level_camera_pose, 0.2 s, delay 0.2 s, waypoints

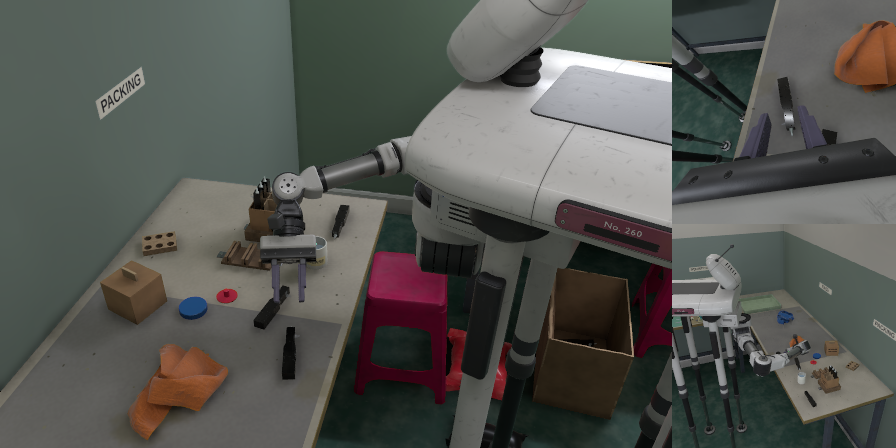R -106 823 924, 2 61 -79, -100 0 -3, 38. Base. Camera 915, -1 57 82, 100 2 0
R473706481502561421400500497038 B500500500

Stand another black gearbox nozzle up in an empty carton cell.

R473716481502562421400500497038
